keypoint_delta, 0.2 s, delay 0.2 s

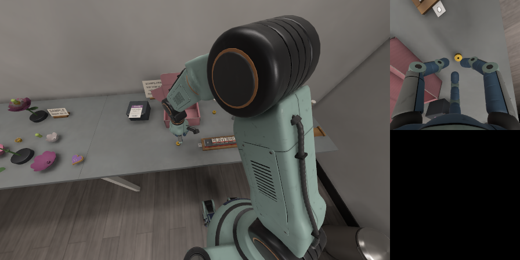R -76 606 347, -1 100 2, -82 1 -58, 26, tips 0 -22 145, 18 10 145, -18 10 145. Base. Head -6 57. Camera 700, 0 84 54, 100 0 0

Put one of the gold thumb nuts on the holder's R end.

R475529501507500508499500481t500494502i506503502m494503502 B500500500
